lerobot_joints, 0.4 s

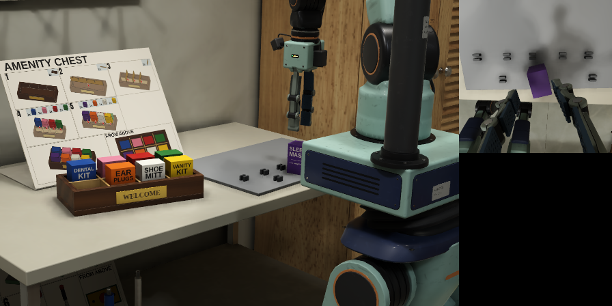R joints 30 24 5 117 -2 39 -41, 414 -183 999, 1 1 -100, 30 -95 0, 56. Torso joints 436. Base. Camera -745 1118 1389, 71 -66 -26, -68 -74 2
{"j1.pos": 29.8, "j2.pos": 23.6, "j3.pos": 4.8, "j4.pos": 116.9, "j5.pos": -2.3, "j6.pos": 39.4, "j7.pos": -41.2, "grip.pos": 40, "t1.pos": 435.6, "forward.pos": 0.0, "left.pos": 0.0, "turn_left.pos": 0.0}

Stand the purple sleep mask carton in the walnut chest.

{"j1.pos": 30.1, "j2.pos": 23.7, "j3.pos": 4.2, "j4.pos": 116.5, "j5.pos": -2.4, "j6.pos": 39.5, "j7.pos": -41.0, "grip.pos": 40, "t1.pos": 435.6, "forward.pos": 0.0, "left.pos": 0.0, "turn_left.pos": 0.0}
